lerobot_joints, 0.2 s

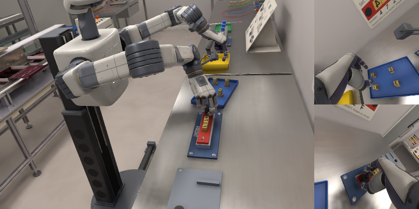R joints 110 15 -113 104 79 -98 140, 525 -83 56, 2 -1 -100, 57 -82 2, 22, tips 15 27 124, 24 62 126, 6 65 125, -10 43 56, -22 42 51. L joints 100 50 -83 116 68 -85 65, 541 177 161, 0 0 -100, -100 1 0, 22, tips 15 -21 124, 15 -73 125, 6 -43 74, -10 -40 66, -21 -39 60. Torso joints 652. Base. Camera 639 -942 612, -30 81 -51, 95 27 -14
{"right_j1.pos": 109.7, "right_j2.pos": 15.5, "right_j3.pos": -113.0, "right_j4.pos": 103.7, "right_j5.pos": 79.5, "right_j6.pos": -98.0, "right_j7.pos": 139.8, "right_grip.pos": 23, "right_thumb_x.pos": 15.3, "right_thumb_y.pos": 26.6, "right_thumb_z.pos": 124.2, "right_index_x.pos": 24.2, "right_index_y.pos": 61.7, "right_index_z.pos": 125.6, "right_middle_x.pos": 6.0, "right_middle_y.pos": 65.3, "right_middle_z.pos": 125.3, "right_ring_x.pos": -10.4, "right_ring_y.pos": 43.0, "right_ring_z.pos": 55.7, "right_little_x.pos": -21.9, "right_little_y.pos": 41.7, "right_little_z.pos": 50.9, "left_j1.pos": 100.0, "left_j2.pos": 50.5, "left_j3.pos": -83.0, "left_j4.pos": 116.3, "left_j5.pos": 68.4, "left_j6.pos": -85.0, "left_j7.pos": 65.4, "left_grip.pos": 23, "left_thumb_x.pos": 14.8, "left_thumb_y.pos": -21.0, "left_thumb_z.pos": 124.4, "left_index_x.pos": 15.0, "left_index_y.pos": -73.0, "left_index_z.pos": 125.3, "left_middle_x.pos": 5.9, "left_middle_y.pos": -43.1, "left_middle_z.pos": 73.5, "left_ring_x.pos": -9.8, "left_ring_y.pos": -40.0, "left_ring_z.pos": 65.9, "left_little_x.pos": -21.0, "left_little_y.pos": -39.2, "left_little_z.pos": 59.5, "t1.pos": 651.9, "forward.pos": 0.0, "left.pos": 0.0, "turn_left.pos": 0.0}

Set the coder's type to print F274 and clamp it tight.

{"right_j1.pos": 109.6, "right_j2.pos": 15.5, "right_j3.pos": -113.0, "right_j4.pos": 103.7, "right_j5.pos": 79.5, "right_j6.pos": -98.0, "right_j7.pos": 139.8, "right_grip.pos": 35, "right_thumb_x.pos": 15.3, "right_thumb_y.pos": 20.6, "right_thumb_z.pos": 124.2, "right_index_x.pos": 24.2, "right_index_y.pos": 72.8, "right_index_z.pos": 125.6, "right_middle_x.pos": 6.0, "right_middle_y.pos": 72.3, "right_middle_z.pos": 125.2, "right_ring_x.pos": -10.4, "right_ring_y.pos": 41.0, "right_ring_z.pos": 59.7, "right_little_x.pos": -21.9, "right_little_y.pos": 39.7, "right_little_z.pos": 54.9, "left_j1.pos": 100.0, "left_j2.pos": 50.4, "left_j3.pos": -83.0, "left_j4.pos": 116.3, "left_j5.pos": 68.4, "left_j6.pos": -85.0, "left_j7.pos": 65.4, "left_grip.pos": 23, "left_thumb_x.pos": 14.8, "left_thumb_y.pos": -20.4, "left_thumb_z.pos": 124.4, "left_index_x.pos": 14.7, "left_index_y.pos": -73.1, "left_index_z.pos": 125.4, "left_middle_x.pos": 6.3, "left_middle_y.pos": -43.0, "left_middle_z.pos": 73.2, "left_ring_x.pos": -9.8, "left_ring_y.pos": -40.0, "left_ring_z.pos": 65.7, "left_little_x.pos": -21.6, "left_little_y.pos": -39.3, "left_little_z.pos": 59.0, "t1.pos": 651.9, "forward.pos": 0.0, "left.pos": 0.1, "turn_left.pos": 0.0}
